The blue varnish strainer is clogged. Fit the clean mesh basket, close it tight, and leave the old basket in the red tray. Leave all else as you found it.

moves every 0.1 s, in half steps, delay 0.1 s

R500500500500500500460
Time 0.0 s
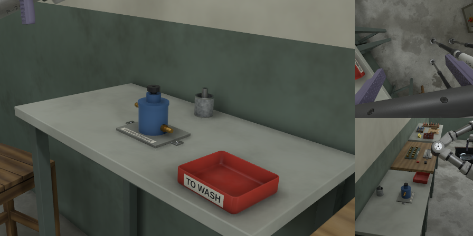C519 R447511354506599490416499446110e461493440

R508502512500500500460e491500514
R523502529502502500460e476498538
R540506553502506500500e455496562
R554510576502508500500e443506578
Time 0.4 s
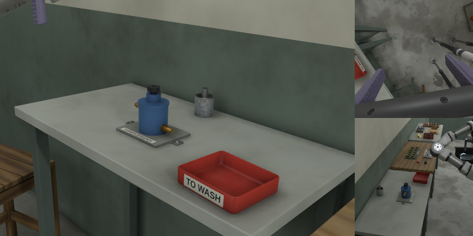C519 R451512358505599491415500448105e458493443

R559512590502506500460e437514581
R560516594504506501467e432512574
R558518596504508501500e421500570
R553520599502508500500e420500561
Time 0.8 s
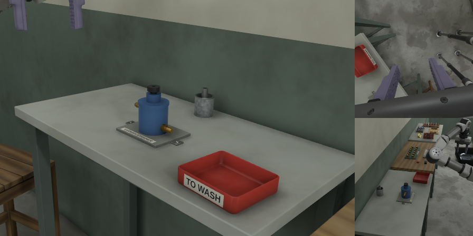C519 R464515377504600492412500452050e445495460

R549522600502508500500e426504552
R547524601504506501500e438512543
R543526601504506501500e437508536
R538528602504508501500e432498531
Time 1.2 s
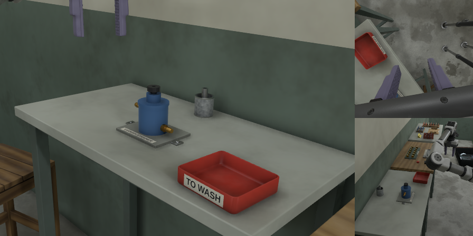C519 R475520398503600494410500457050e429496472

R536526603502506498500e438500526
R532528604502506498500e450514525
R527530606504506501500e451506519
R525530607504506501500e456508516
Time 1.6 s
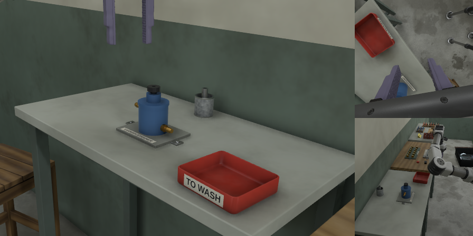C519 R482526421502600495408500461050e416498478

R521530606504506501500e462514515
R517532606502508500500e461502510
R515534607502506500500e463506511
R511534606504506501500e473516511
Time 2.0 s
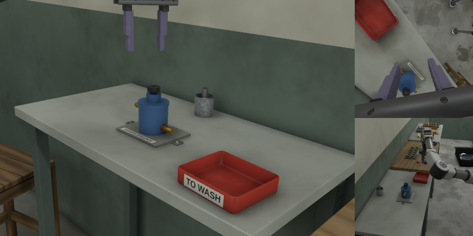C519 R487533444501600497406500466050e407499481

R507536606504506501500
R503536607502506500500e474510507
R499536606502506500500e473496503
R495534603504506501500
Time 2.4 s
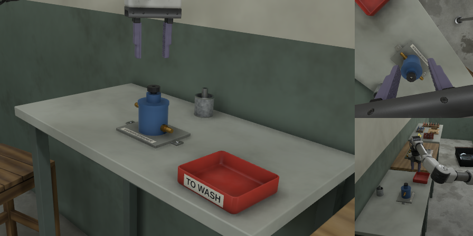C519 R488541468500600498405500470050e402503484

R495528585
R495522562502504500500
R497514534
R500506512
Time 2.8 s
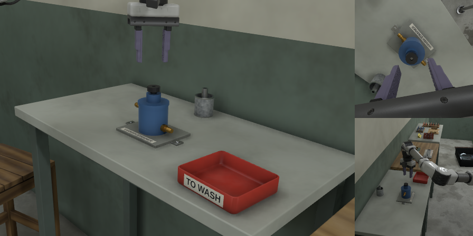C519 R487546484500600500404499473050e399505485

hold
hold
hold
hold
R502512502500500500494
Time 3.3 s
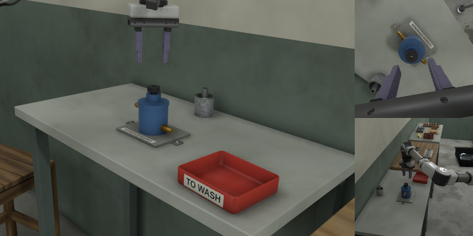C519 R488547485500600500404500474050e399505485

R505528507
R507548507
R507558507
R503558505
